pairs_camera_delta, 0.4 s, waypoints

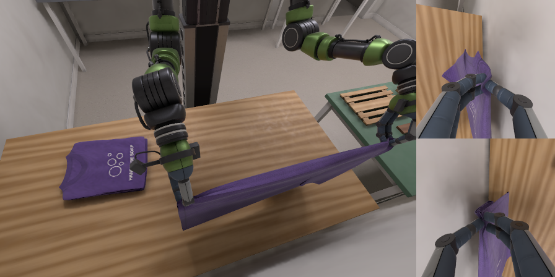R -54 132 426, 6 83 55, -39 -49 78, 0, tips 0 -11 145, 12 5 146, -12 6 146. L 542 6 561, 5 83 55, 19 53 -83, 0, tips 0 7 144, 12 -7 146, -12 -7 146. Base. Camera 1663, 8 -53 -84

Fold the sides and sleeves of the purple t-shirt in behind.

R: position x=+10 y=-2 z=-48 rotation rx=-6.6 ry=+1.5 rz=-1.6 thumb thumb_x=+0 thumb_y=+30 thumb_z=-19 index index_x=+0 index_y=-23 index_z=-14 middle middle_x=+0 middle_y=-24 middle_z=-14 | L: position x=+10 y=-3 z=-50 rotation rx=-6.8 ry=+1.2 rz=-1.4 grip=+1 thumb thumb_x=+0 thumb_y=-29 thumb_z=-19 index index_x=+0 index_y=+25 index_z=-14 middle middle_x=+0 middle_y=+24 middle_z=-13 | base forward=+0 left=+0 turn_left=+0.0
